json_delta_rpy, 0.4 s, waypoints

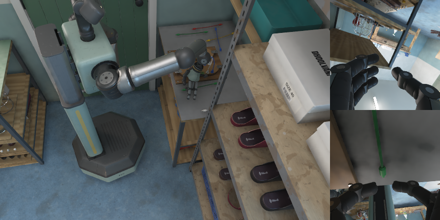R 526 -162 815, -41 -1 -91, -15 -99 8, 22, tips 0 -21 129, 23 101 131, 0 19 131, -23 103 129. L -80 306 564, -99 -9 -6, 11 -95 -30, 22, tips 0 21 145, 23 -19 147, 0 -19 147, -23 -19 147. Base. Camera -56 -980 2089, 26 47 -84, 90 -43 4

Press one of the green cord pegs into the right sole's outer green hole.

{"right": {"position": {"x": -1.3, "y": 0.8, "z": -10.5}, "rotation": {"roll": 0.0, "pitch": 0.0, "yaw": -0.5}, "thumb": {"thumb_x": 0.0, "thumb_y": -0.2, "thumb_z": 0.1}, "index": {"index_x": 0.0, "index_y": 2.6, "index_z": -2.5}, "middle": {"middle_x": 0.0, "middle_y": 0.1, "middle_z": -0.1}, "ring": {"ring_x": 0.0, "ring_y": -0.3, "ring_z": -0.2}}, "left": {"position": {"x": 0.1, "y": -0.2, "z": 0.1}, "thumb": {"thumb_x": 0.0, "thumb_y": 0.6, "thumb_z": 0.0}, "index": {"index_x": 0.0, "index_y": 0.3, "index_z": 0.1}, "middle": {"middle_x": 0.0, "middle_y": 0.3, "middle_z": 0.1}, "ring": {"ring_x": 0.0, "ring_y": 0.3, "ring_z": 0.1}}}
